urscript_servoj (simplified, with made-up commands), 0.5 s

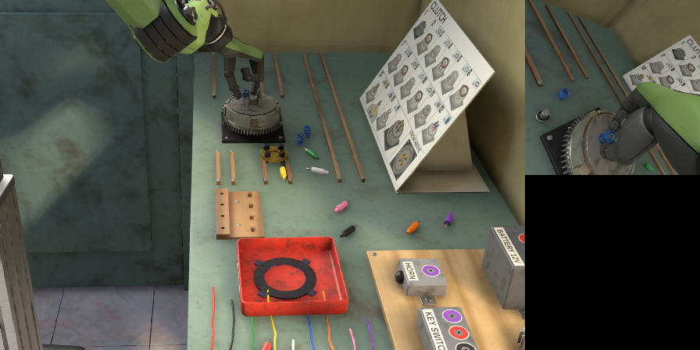R joints -9 40 90 -69 63, 376 -508 86, -14 -12 -98, 56 -83 3, 12, tips 15 28 124, 15 66 125, 7 43 69, -10 41 63. Torso joints 918. Base. Camera -1153 -595 814, 85 2 -53, 5 -100 3
servoj([-0.1648, 0.6903, 1.5633, -1.2047, 1.1023])
rq_move(224)
set_thumb([0.015, 0.028, 0.124])
set_index([0.015, 0.066, 0.125])
set_middle([0.007, 0.043, 0.069])
set_ring([-0.010, 0.041, 0.063])
set_torso([0.918])
set_base([0.000, 0.000, 0.0000])

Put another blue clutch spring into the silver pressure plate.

servoj([-0.1753, 0.7221, 1.6284, -1.2786, 1.1163])
rq_move(223)
set_thumb([0.016, 0.028, 0.124])
set_middle([0.007, 0.043, 0.072])
set_ring([-0.010, 0.040, 0.066])
set_base([0.000, 0.000, -0.0002])
